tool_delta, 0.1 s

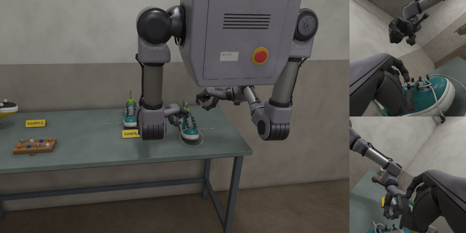R 135 495 1153, -64 77 6, -76 -64 11, 6, tips 16 31 108, 22 62 110, 5 44 74, -11 40 66, -27 38 59. L 60 595 1180, 60 76 27, -70 65 -28, 8, tips 15 -30 108, 22 -63 109, 5 -43 74, -11 -40 66, -27 -37 60. Base. Camera 1496, 1 43 90, 100 -3 0

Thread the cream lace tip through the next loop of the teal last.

R500500500t500500500i500500500m500500500r500500500l500500500 L486502497509497508501t500500500i500500500m500500500r500500499l500500500
